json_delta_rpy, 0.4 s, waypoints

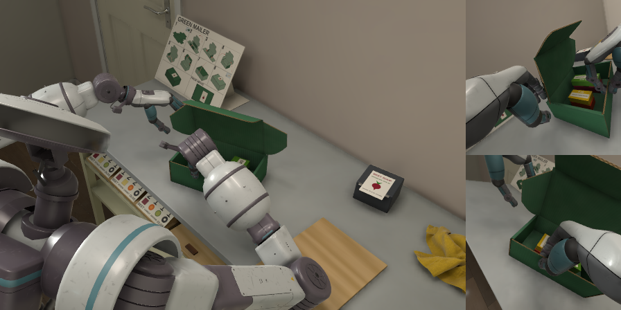R 675 25 82, 2 19 -98, 99 13 4, 0, tips 22 51 152, 27 68 153, 6 66 153. L 786 181 145, 19 -36 -91, -69 61 -39, 32, tips 21 -32 153, 29 -85 155, 6 -84 154. Base. Camera -271 -556 1059, 70 34 -63, 45 -89 2

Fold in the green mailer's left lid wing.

{"right": {"position": {"x": 0.5, "y": -0.7, "z": -23.6}, "rotation": {"roll": -0.5, "pitch": 1.3, "yaw": -0.1}, "thumb": {"thumb_x": 4.0, "thumb_y": 30.6, "thumb_z": -14.6}, "index": {"index_x": 1.3, "index_y": -19.2, "index_z": -8.3}, "middle": {"middle_x": 0.6, "middle_y": -11.7, "middle_z": -5.5}}, "left": {"position": {"x": -3.2, "y": -38.2, "z": -7.6}, "rotation": {"roll": 7.4, "pitch": 0.2, "yaw": -12.9}, "grip": 0.26, "thumb": {"thumb_x": 0.2, "thumb_y": 0.1, "thumb_z": 0.0}, "index": {"index_x": 1.0, "index_y": 3.0, "index_z": 0.0}, "middle": {"middle_x": 0.0, "middle_y": -0.2, "middle_z": 0.1}}, "base": {"forward": 0.0, "left": 0.1, "turn_left": 0.1}}
